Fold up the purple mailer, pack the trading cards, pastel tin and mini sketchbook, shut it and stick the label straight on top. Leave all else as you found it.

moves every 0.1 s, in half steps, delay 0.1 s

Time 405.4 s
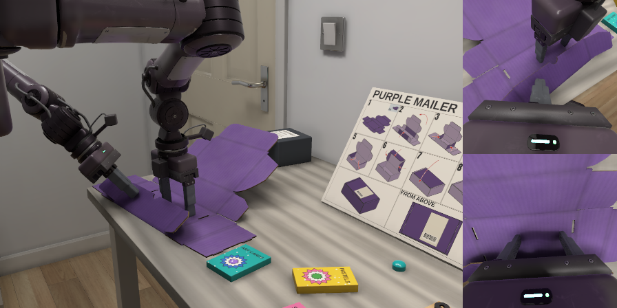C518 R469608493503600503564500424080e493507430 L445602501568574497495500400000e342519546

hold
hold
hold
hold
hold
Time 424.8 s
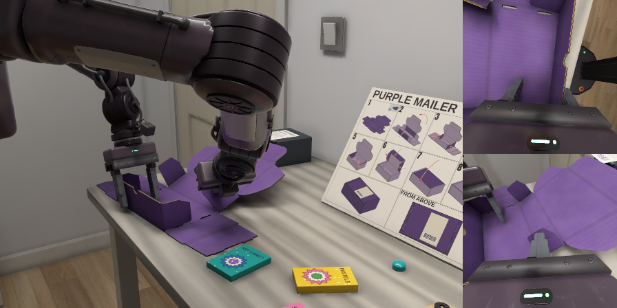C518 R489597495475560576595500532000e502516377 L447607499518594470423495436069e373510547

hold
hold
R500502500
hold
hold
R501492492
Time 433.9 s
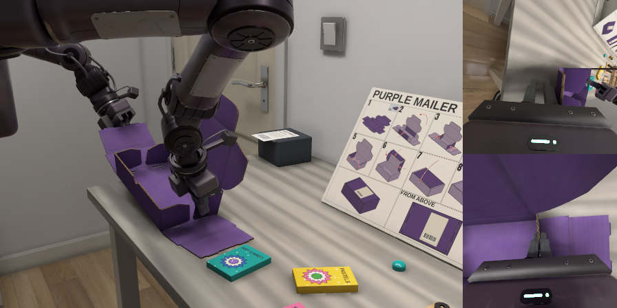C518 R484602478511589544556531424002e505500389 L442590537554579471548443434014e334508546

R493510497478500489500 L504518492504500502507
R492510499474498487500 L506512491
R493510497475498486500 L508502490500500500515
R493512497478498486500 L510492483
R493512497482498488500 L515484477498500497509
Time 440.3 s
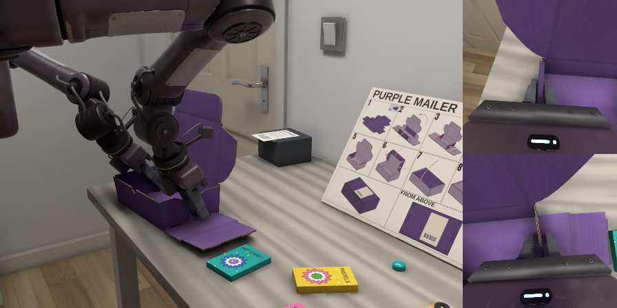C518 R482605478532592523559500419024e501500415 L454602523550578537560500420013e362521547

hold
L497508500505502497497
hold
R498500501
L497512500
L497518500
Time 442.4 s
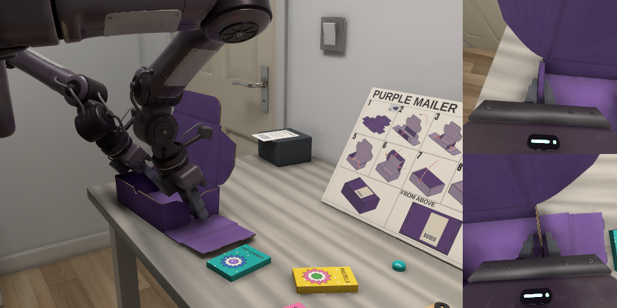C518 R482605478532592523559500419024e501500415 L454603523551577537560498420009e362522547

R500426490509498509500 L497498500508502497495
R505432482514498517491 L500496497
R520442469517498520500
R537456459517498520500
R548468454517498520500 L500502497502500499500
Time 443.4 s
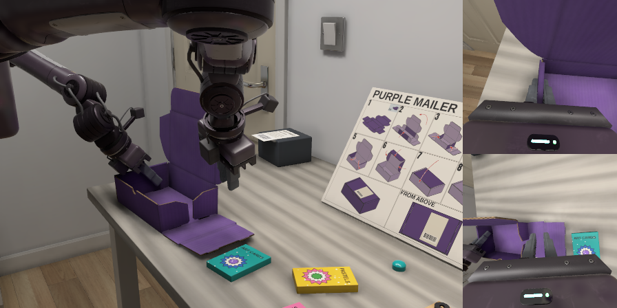C518 R498581461503588547556537426015e497496357 L454602522552577537559500419009e361520547

R538540454517498520500 L495502503479500481500e457478506
R532562455515498518500 L495502503479500481500
R515554477510500510500 L495504503479500481500
R495530503 L496502505481502484500
R478512528500500500500 L496502505489500488500
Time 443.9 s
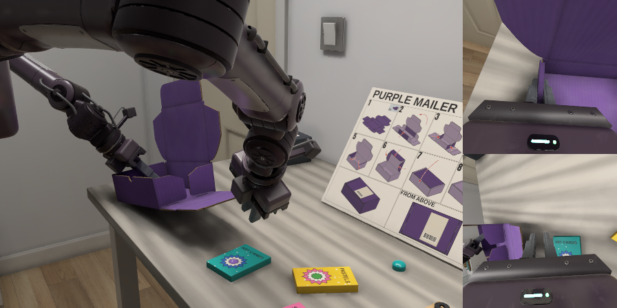C518 R507592450488580559549556434015e490502345 L453602523563575521557473422009e350516548

R467502543 L497500502498500494500
R462494546 L498502501
R464488543
R470478538
R473476531503500500500
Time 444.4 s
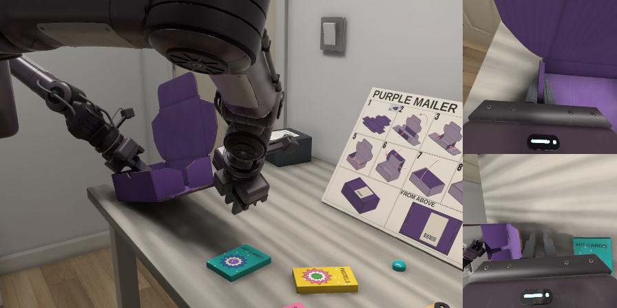C518 R499592461488580559549556434015e495502353 L453603524565574518556469423009e347516548

R482492520 L498502501504500499500
R491510509 L498502501507500500500
R496518505 L499502498515500507500
R493520505497500500507 L502502496521502512500
R491512509 L502502496525502514500
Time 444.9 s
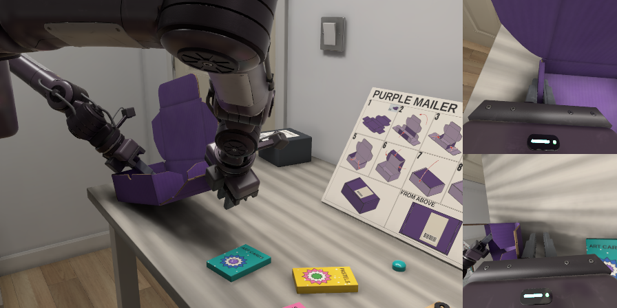C518 R496592465488579560549557434015e497502356 L453602523562575523558477422009e349516548

R491502511499500498515 L502500496525500514500
R488492514502500499500 L502500496522500511500
R483484517504500502523 L500500497519502509500
R480480524506500505500 L500502497516500508500
R476478529509500506507 L499502498512500506500
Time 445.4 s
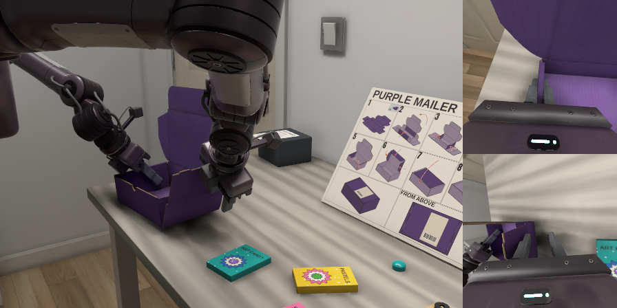C518 R493592469487579561548558435038e498502359 L454602522553577536559497419009e360519548

R475484530508504501500
R475492530508508494500e509498520
R476502529507510485500e511500529
R477508531503512480500e512510538 L497502502502500499500
R478516528499512478500
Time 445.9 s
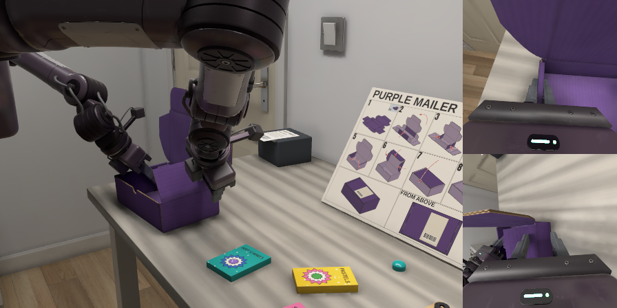C518 R487590477496575566548560435044e500502364 L454602522552577538559500419009e362520547

R479520522496510473500
R483526514490510468500 L502500496500502497500
R487528509482510464500
R494526502478508462500
R501524494475504464500
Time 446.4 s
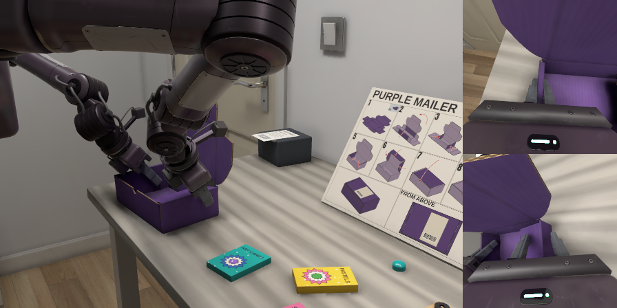C518 R483595482525577558555538426045e504506380 L454602523551578538559500419009e362520547

R503522490470502465500
R506520491467502464500
R512520496467502464500e477538617
R516516501471502466460e468536608
R510508500481502479460
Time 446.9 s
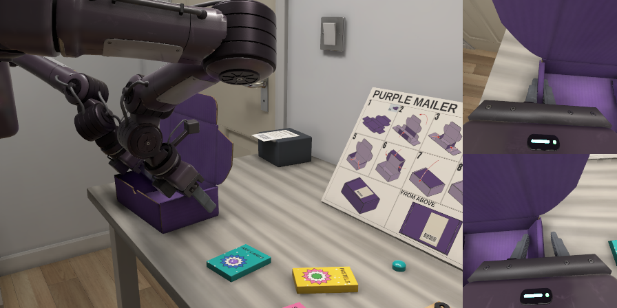C518 R485600481549578539560502420045e502513407 L454602523551578537559500419009e362520547

R505502497493500493460
hold
R501500494499500498460
R504502495499502498471
R504504495500502500500
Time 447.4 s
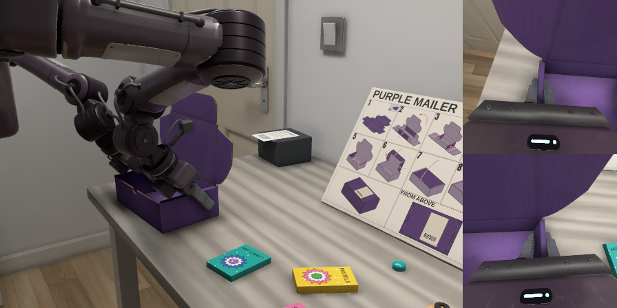C518 R486601482555576534560492421016e499515416 L454603522551578537558500419009e362520547

R500504493505502504500
R499506488510502508500
R500504490506500505500
hold
R498502494
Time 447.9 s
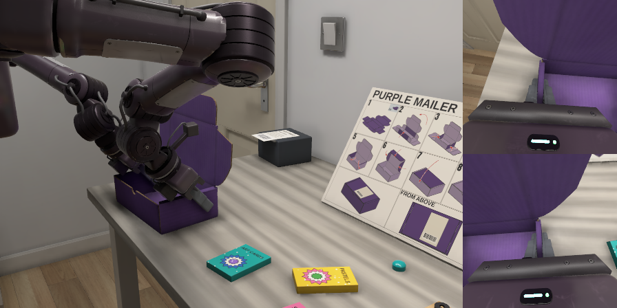C518 R486601481552576538559500419009e502513408 L453603522551578537558500419009e362520547

hold
R498502494500498500508
R498508494
R498516494
R498522494
R498528494
R498530494500498500508
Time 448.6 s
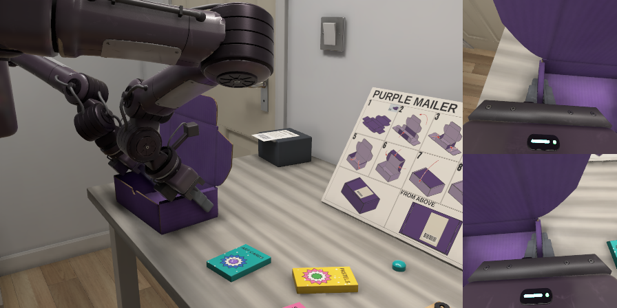C518 R486602481552577538559500419009e502514408 L453603522551578536559500419009e363520547

R498530494
R501530494
R501530494
R501530494
R502532496
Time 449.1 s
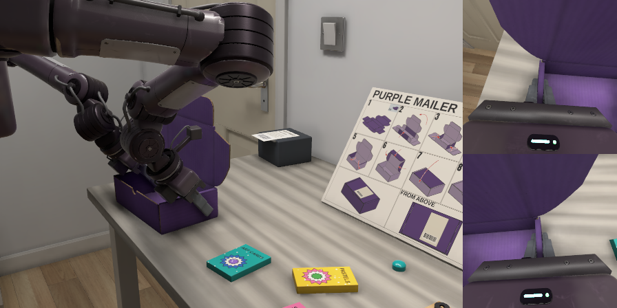C518 R485604480549580536559501419010e502514408 L453603522551578537559500419009e363520547

hold
hold
R502530496508498490516 L502498503504500495517
hold
hold
hold
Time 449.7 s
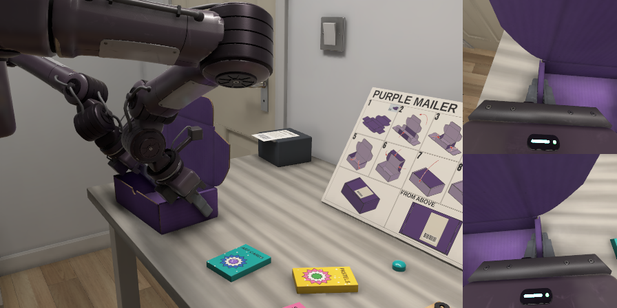C518 R485604480548580536559501419009e502514407 L453603522551578537559500419009e363521547

hold
hold
R503522498510498486500 L503498500
R503498498 L503492500
R503476498 L503484500503502498500
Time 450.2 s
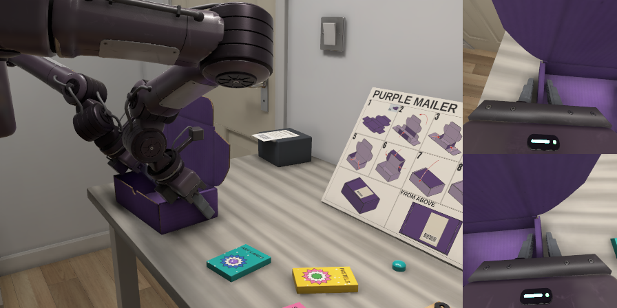C518 R485604480547581535559501419026e502514407 L453602522551577537559500419026e362520547

R502472499 L500484500
hold
hold
hold
hold
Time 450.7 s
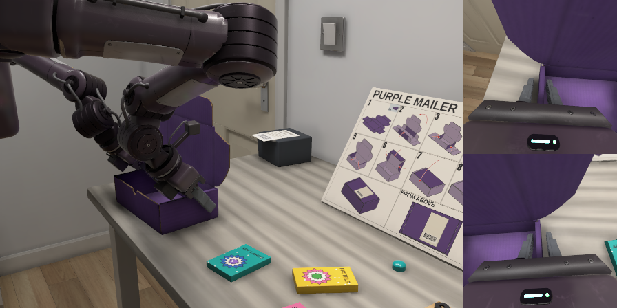C518 R486600480551577538559500420026e502514407 L454600523552576538559500419026e361519547

hold
hold
R494498499 L498500497
hold
hold
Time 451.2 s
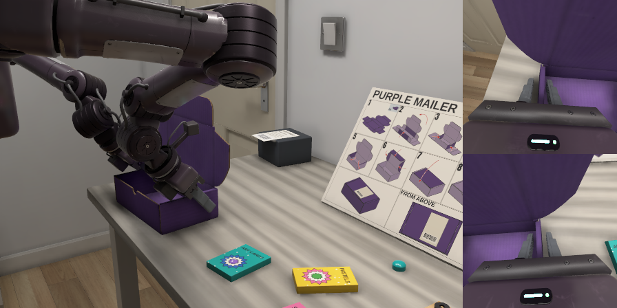C518 R486600480551577539560500420026e502514407 L454600523552576538559500419026e361519547

hold
R485472489 L490474490
R473444480498500501540e500478517 L481446479498500501500
R476432466496498505540e503434515 L476440480486502508500
R484434453490498510540e508404494 L473446490473502514510
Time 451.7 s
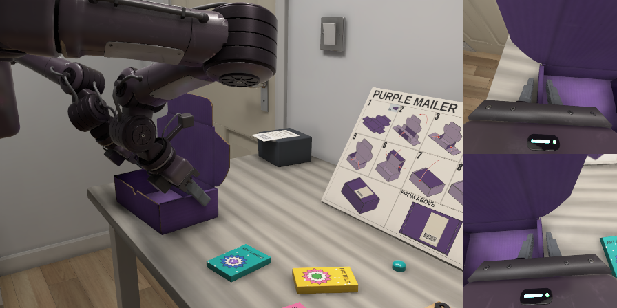C518 R483594478551577538560501420026e502512409 L452594521552577537558500419026e360519548

R506450435486498512540e510406451 L466454511470502516500e460462509
R525468424489498512540e514434405 L462464529467504516500
R536486419489498512537 L455478547467504516500
R541498420489496512500 L453480562469504515500
R545512422491496511500 L451488569467504516500
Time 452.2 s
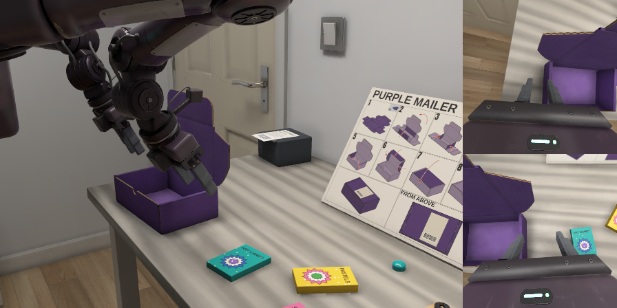C518 R485583463542584533562500421067e505493390 L443584524542589515557486419029e346510549

R545522424492498510500 L456490566469504515500
R544536430493498507500 L472494540481504508500
R540550435493496507500 L491498511495502503500
R532562441491496511500
R524566451489496512500
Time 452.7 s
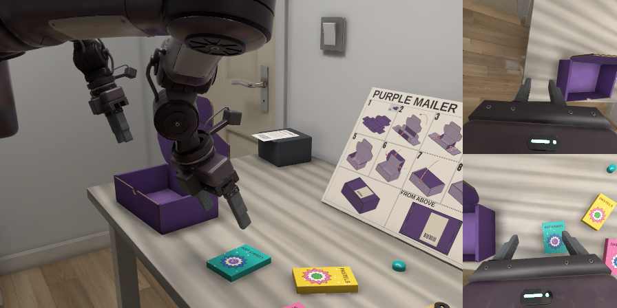C518 R498591441532591526564500423091e496499355 L433581539532594491556474422036e337507547

R512544472
L497500500
R497498500500500500500
hold
hold
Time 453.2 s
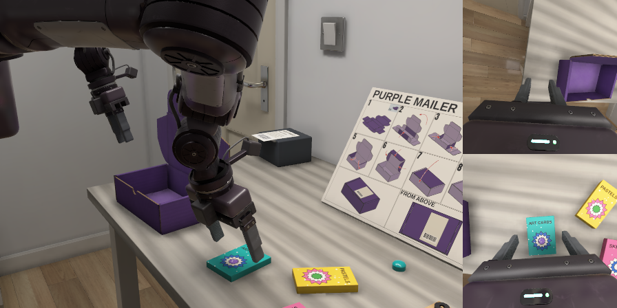C518 R501601434526594522566500425091e494502351 L433581539532595492557474422036e338507548

R499520496
R501538494501502502500e503516505
R501532494e502514506
R499518498e504506509
Re502502510
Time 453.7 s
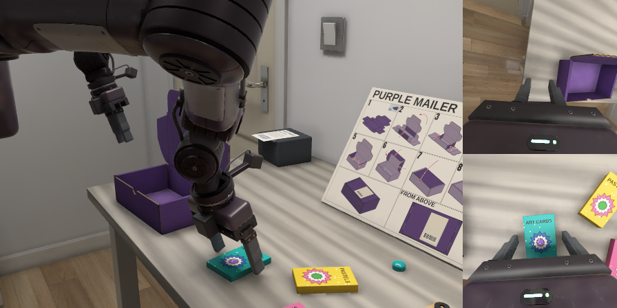C518 R501606433525594522565501424091e494504352 L433581539532595492557474422036e338507548

R499500498
hold
R499500498500500500471
hold
hold
